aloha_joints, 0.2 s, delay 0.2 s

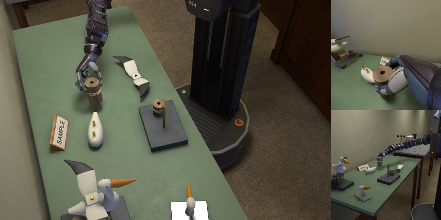R joints 58 48 -66 100 38 -39 102, 611 -106 913, 29 73 -62, 93 -37 0, 42, tips 12 12 104, 20 67 105, 5 68 105, -8 35 48, -18 34 44. Torso joints 611. Base. Camera 1177 663 1875, -51 -40 -76, -62 79 0
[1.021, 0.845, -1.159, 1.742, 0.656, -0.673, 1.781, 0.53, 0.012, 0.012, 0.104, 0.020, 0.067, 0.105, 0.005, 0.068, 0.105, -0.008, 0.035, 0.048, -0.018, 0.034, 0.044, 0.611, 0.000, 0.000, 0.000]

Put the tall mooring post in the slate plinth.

[1.150, 0.705, -1.195, 1.813, 0.742, -0.802, 1.740, 0.34, 0.015, 0.041, 0.097, 0.019, 0.054, 0.103, 0.005, 0.053, 0.102, -0.009, 0.035, 0.047, -0.018, 0.035, 0.043, 0.611, 0.000, 0.000, 0.000]
